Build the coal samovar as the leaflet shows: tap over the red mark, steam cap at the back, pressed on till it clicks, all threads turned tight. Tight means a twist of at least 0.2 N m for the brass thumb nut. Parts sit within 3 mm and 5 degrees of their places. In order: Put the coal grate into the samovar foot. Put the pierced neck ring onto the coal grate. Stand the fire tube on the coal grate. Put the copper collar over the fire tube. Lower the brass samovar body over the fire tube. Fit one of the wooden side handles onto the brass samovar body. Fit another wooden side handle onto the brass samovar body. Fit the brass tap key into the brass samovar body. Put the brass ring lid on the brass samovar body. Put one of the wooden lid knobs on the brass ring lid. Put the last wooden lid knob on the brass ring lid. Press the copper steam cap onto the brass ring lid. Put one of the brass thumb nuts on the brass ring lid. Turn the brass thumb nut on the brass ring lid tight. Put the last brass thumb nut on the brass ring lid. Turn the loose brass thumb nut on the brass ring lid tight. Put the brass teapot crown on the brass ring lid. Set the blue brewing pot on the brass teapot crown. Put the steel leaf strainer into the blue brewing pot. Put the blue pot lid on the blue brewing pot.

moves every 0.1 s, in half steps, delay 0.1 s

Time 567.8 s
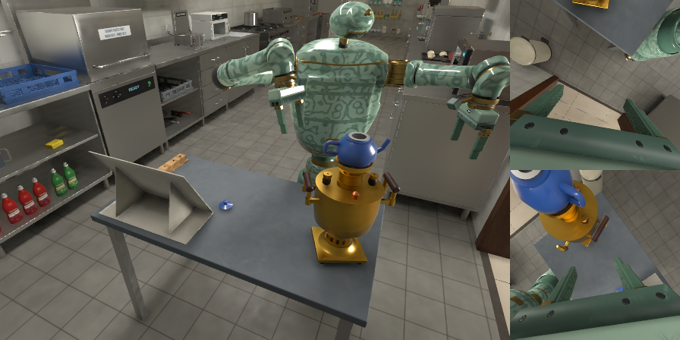C531 R525600467521595475423500436068e468573530 L656604453500600500510500599110e696567510

R416586550504518501500
R419588549503518503500
R421592548503518503500
R424594544504520501500
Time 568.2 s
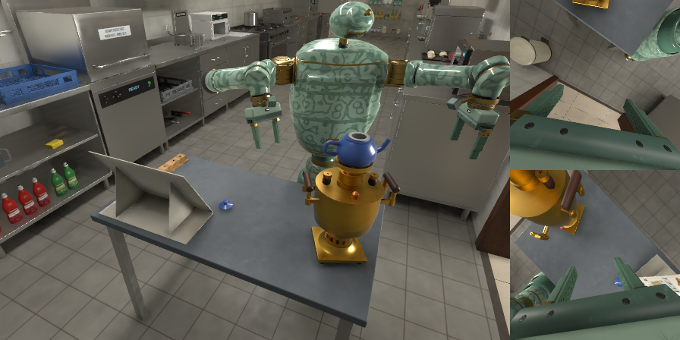C531 R508620477516595474415500447068e457582548 L656604453500600500510500599110e696567510

R427594543502520501500
R427596541502518501500
R431598542502518501500
R434602539501518502500
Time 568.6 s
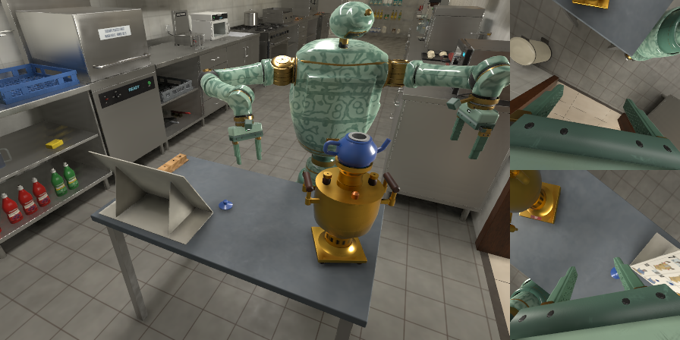C531 R492641486512596474409501459068e452585564 L656604453500600500510500599110e696567510

R435604537501518502500
R437604535502520501500
R441606536502520501500
R446606531502518501500
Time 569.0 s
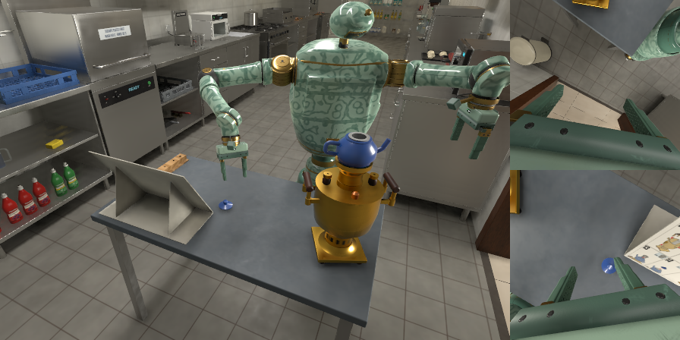C531 R480660492508596474404501471068e451585570 L656604453500600500510500599110e696567510

R451602529502516501500
R466586520499514502500
R480566513499512502500
R492536506
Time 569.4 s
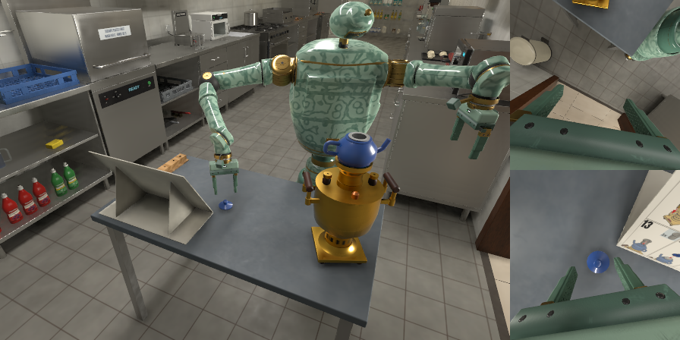C531 R471682498505597474401500483068e451590570 L656604453500600500510500599110e696567510

hold
hold
hold
R500500500500500500472
hold
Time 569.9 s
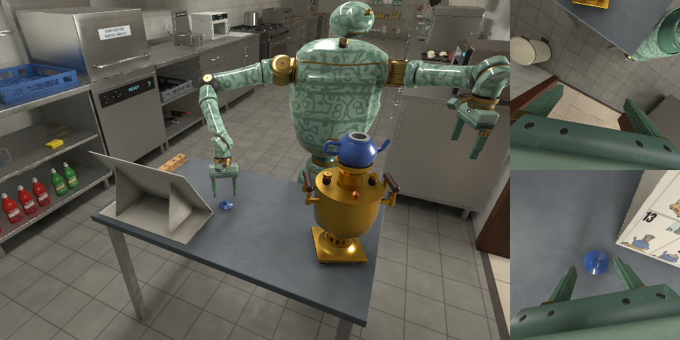C531 R470684498504597474401500484067e452591570 L656604453500600500510500599110e696567510

hold
hold
R500502500
R500516500
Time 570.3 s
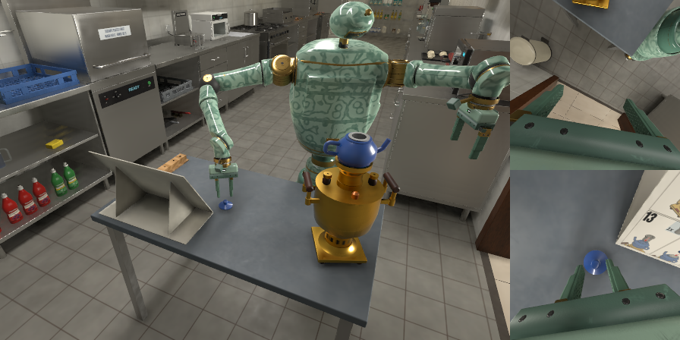C531 R470684498504597474401500484040e452591570 L656604453500600500510500599110e696567510

R502534501
R499540502
R501534502
R499518502
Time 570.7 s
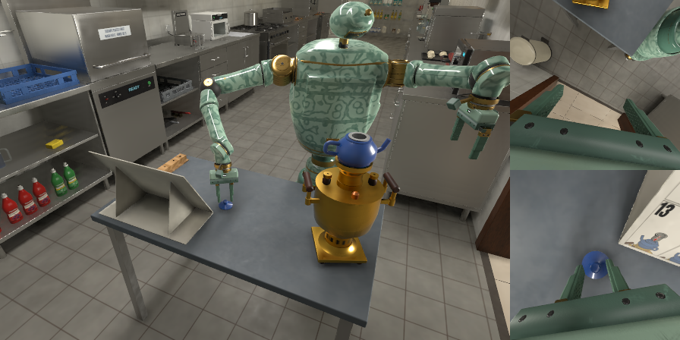C531 R471692498504597475401500484040e453595568 L656604453500600500510500599110e696567510

hold
R500500500
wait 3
R500498500500500500460
hold
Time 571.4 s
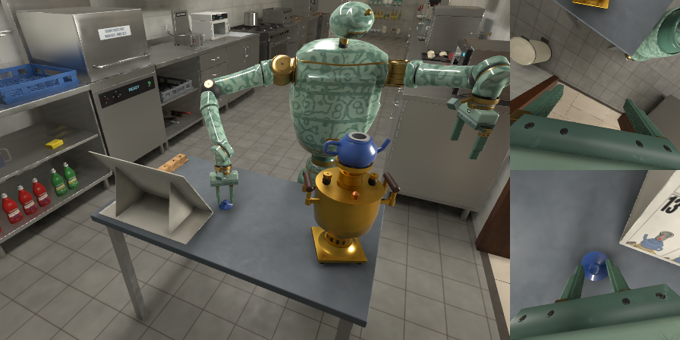C531 R471693498504597474401500484040e453596567 L656604453500600500510500599110e696567510

hold
hold
R502486501
R504460501
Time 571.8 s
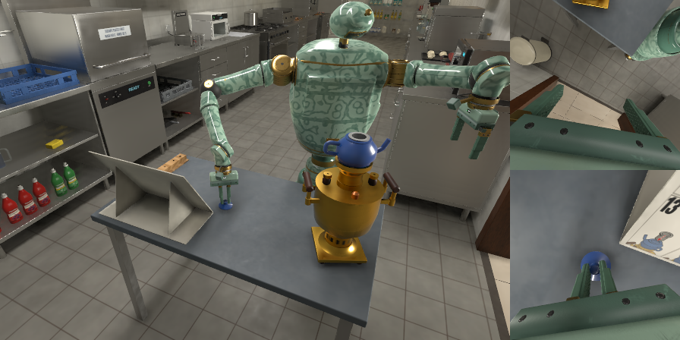C531 R471692498504597475401500484017e453595568 L656604453500600500510500599110e696567510

R512428495500498500500
R524402486500494500500
R539390477500492500500
R549386471501492498500
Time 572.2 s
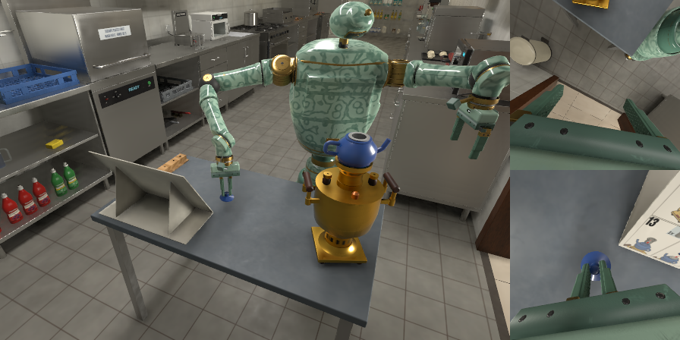C531 R474676496505597474402500481017e451588571 L656604453500600500510500599110e696567510

R554384469501492498500
R559386466500492500500e504488470
R563388465500492500500e507490456
R566390461500492500500e510492447
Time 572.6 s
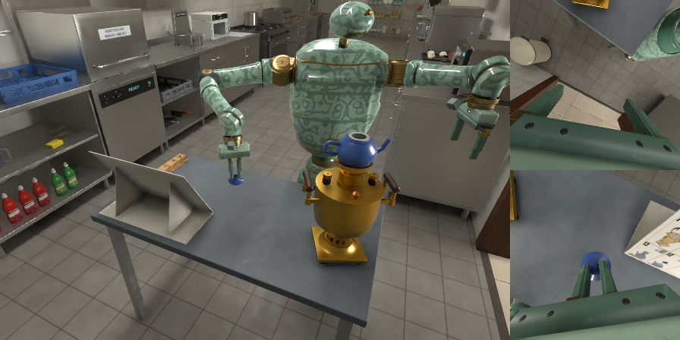C531 R486652489506596474403500476017e451585566 L656604453500600500510500599110e696567510

R568392462501492498500
R569394458501492498500
R571396457502494501500
R576398456500494500500
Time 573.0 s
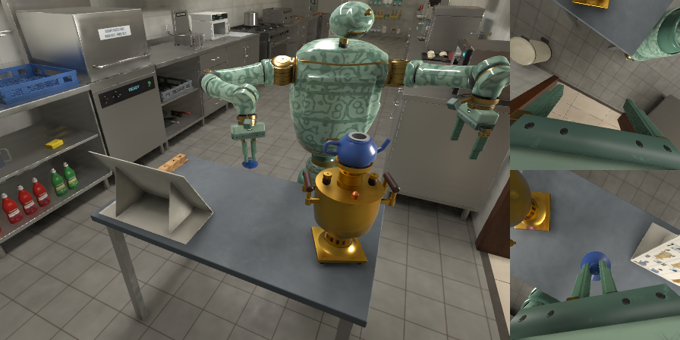C531 R500629480508596475405501470017e456583551 L656604453500600500510500599110e696567510

R578400456500492500500
R578404456500492500500
R580406455500492500500
R583410453498492499500
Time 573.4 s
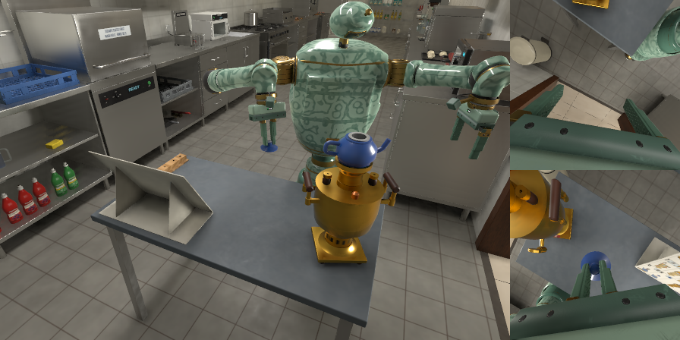C531 R517608471509597476406500465017e466575532 L656604453500600500510500599110e696567510

R585414452498492499500
R587418451498492499500
R590422447498494499500
R593428446498494499500
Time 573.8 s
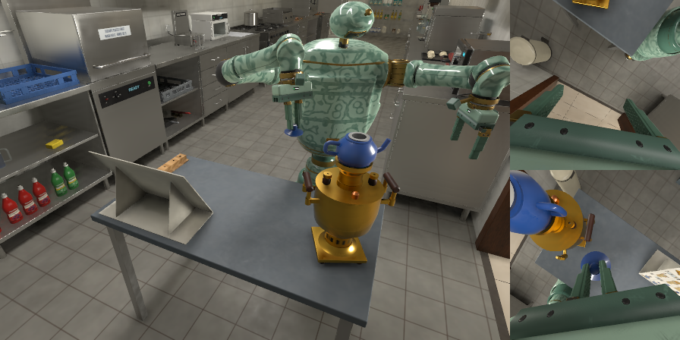C531 R535590460511597477408501460017e484562517 L656604453500600500510500599110e696567510

R597434445498492499500
R600440441498492501500
R603454440498494501500
R605472439496494499500
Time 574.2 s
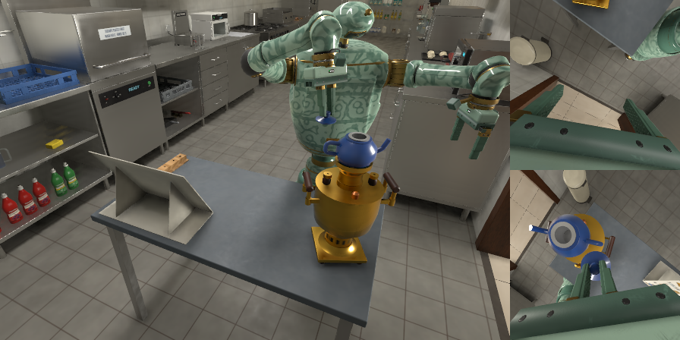C531 R556576448511597478411500455017e511552508 L656604453500600500510500599110e696567510

R590496447496494499500
R563520463496494499500
R533526478
R511516490
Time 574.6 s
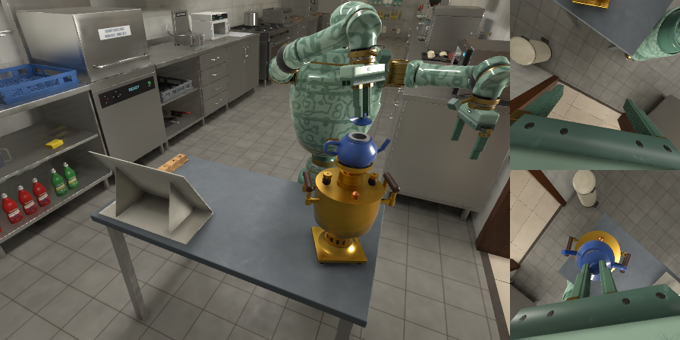C531 R574577438513597478413500451017e531552506 L657604453500600500510500599110e696567510

hold
hold
hold
hold
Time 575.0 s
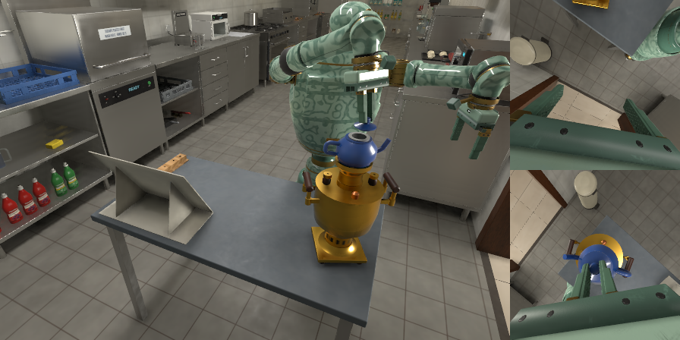C531 R574578437513596477413500451017e531553506 L656604453500600500510500599110e696567510

hold
R498500501
hold
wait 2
R495512511
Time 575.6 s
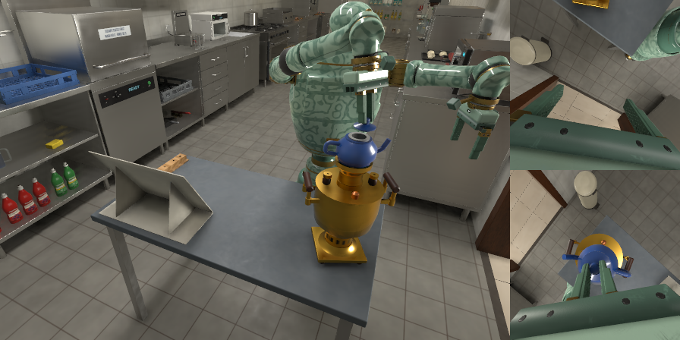C531 R574578437513596477413500451017e530553506 L656604453500600500510500599110e696567510

R491526520
R489534518
R496534509502500501500
R501522502
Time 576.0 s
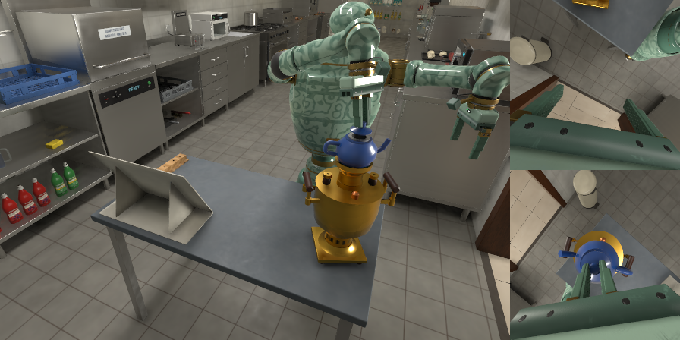C531 R572584440513596477413500451017e522558505 L656604453500600500510500599110e696567510

hold
hold
hold
hold
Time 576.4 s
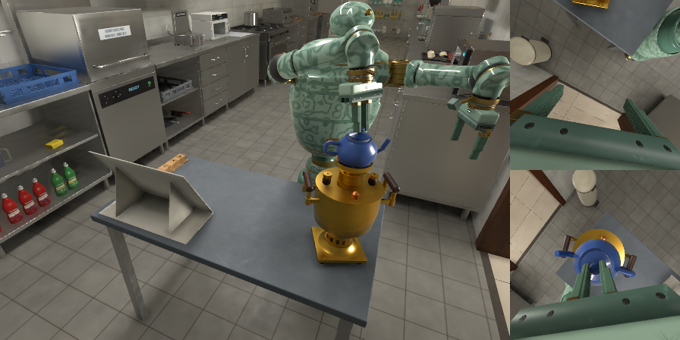C531 R573586440513597478413500451017e522558504 L656604453500600500510500599110e696567510

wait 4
R499500502
R499504502
hold
hold
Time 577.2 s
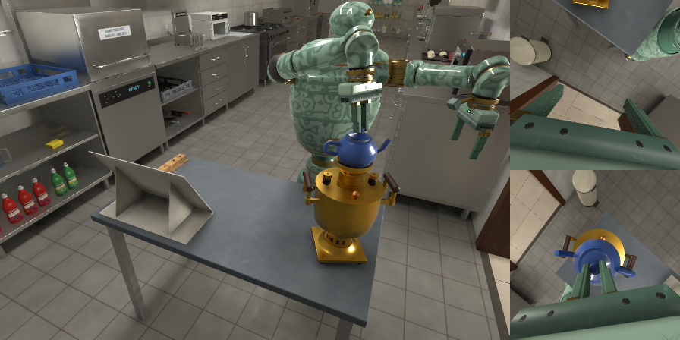C531 R573586440513597477413500451017e522558504 L656604453500600500510500599110e696567510

R499502502500500500513
hold
hold
hold
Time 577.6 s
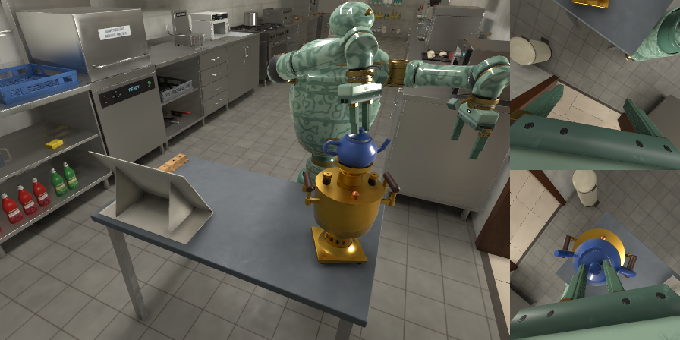C531 R573587440513597478413500451030e522559504 L656604453500600500510500599110e696567510

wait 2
R499470502
R495444503
R470438505502500501500
R438450507503500503500
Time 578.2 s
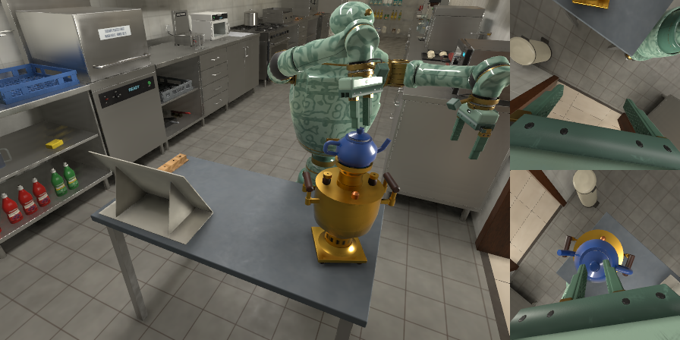C531 R572579440513597478413500451030e523553506 L656604453500600500510500599110e696567510

R401476507505500503500
R378504509505500503500
R367524511505500503500
R369534511507500504500
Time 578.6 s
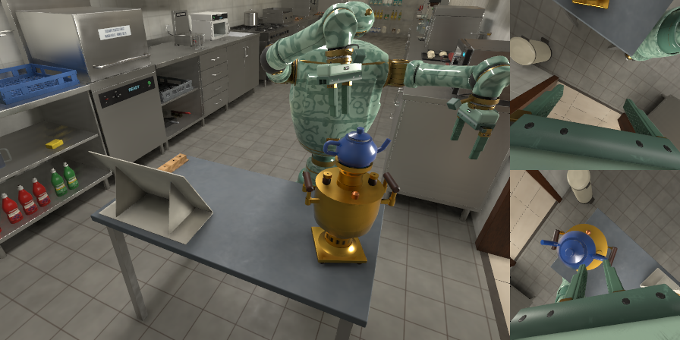C531 R550576442511598481413500451030e507554508 L656604453500600500510500599110e696567510

R371540512507500504500
R371544510507500504500
R373544510507500504500
R382542510507500504500
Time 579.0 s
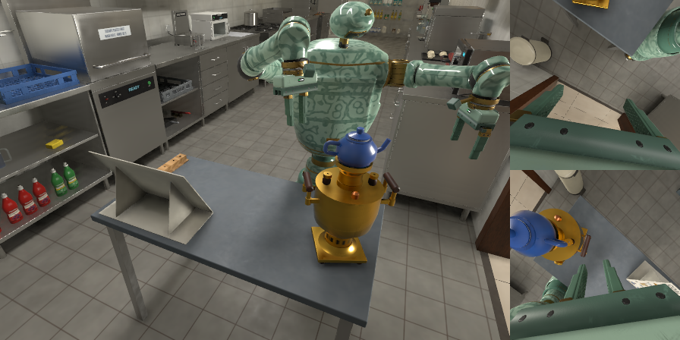C531 R522585443508599485413500451030e491561513 L656604453500600500510500599110e696567510

R405534508
R432526507503500503500
R464514505
hold
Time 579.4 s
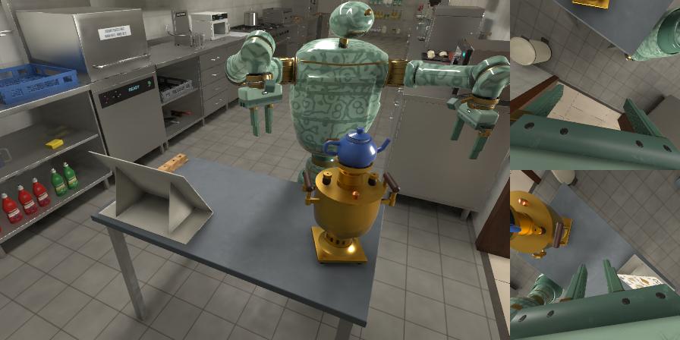C531 R504592445507599489413500451030e485565516 L656604453500600500510500599110e696567510

hold
hold
hold
hold
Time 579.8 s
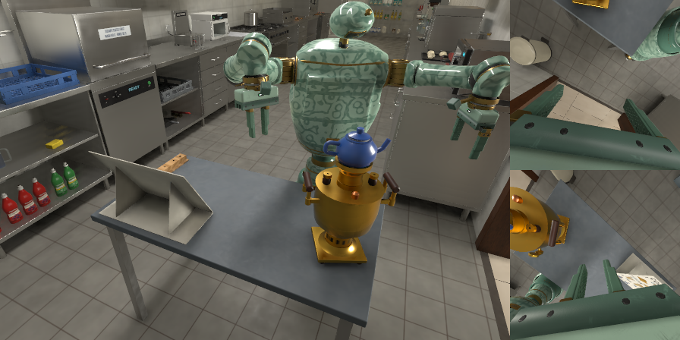C531 R503592445506599489413500451030e485565516 L656604453500600500510500599110e696567510

hold
hold
hold
hold
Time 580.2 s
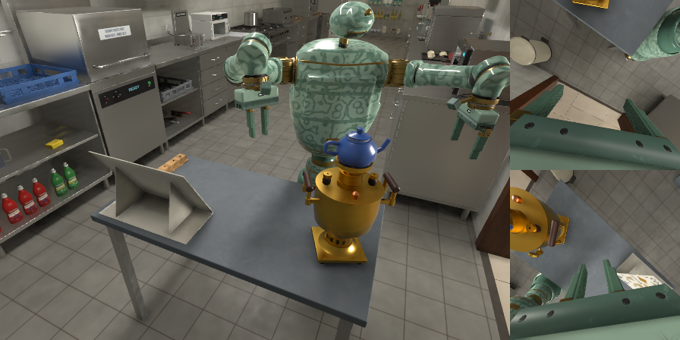C531 R503592445506599489413500451030e485565516 L656604453500600500510500599110e696567510

hold
hold
hold
hold
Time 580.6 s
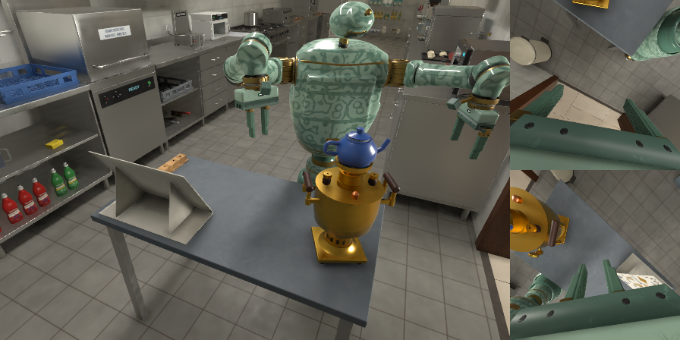C531 R503592445506599489413500451030e485565516 L656604453500600500510500599110e696567510

done
